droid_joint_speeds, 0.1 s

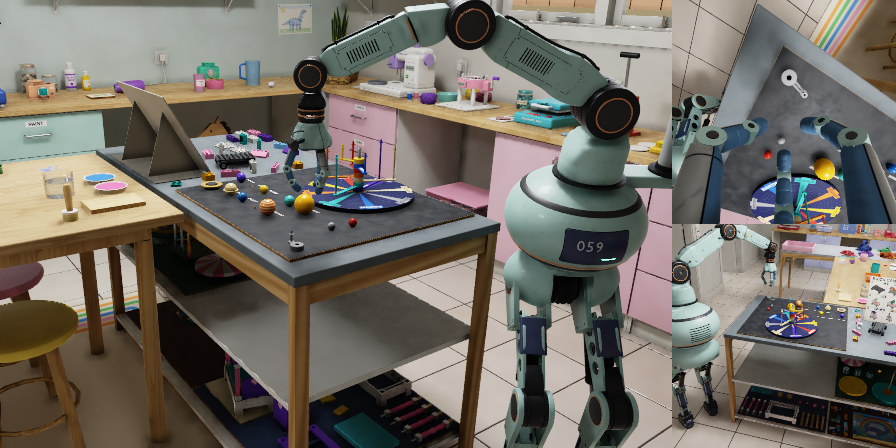R joints 88 55 61 9 65 51, 2 -654 913, -1 1 -100, -80 -60 0, 42, tips 0 -29 146, 25 15 147, -25 15 146. Torso joints 260. Base. Camera 1434 -592 1331, -94 0 -34, -1 100 2

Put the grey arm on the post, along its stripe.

[-0.20, 0.50, -0.55, -0.05, 0.00, 0.05, 0.70, 0.000, 0.000, 0.000, 0.000, 0.000, 0.000, 0.000, 0.000, 0.000, 0.000, 0.000, 0.000, 0.00]
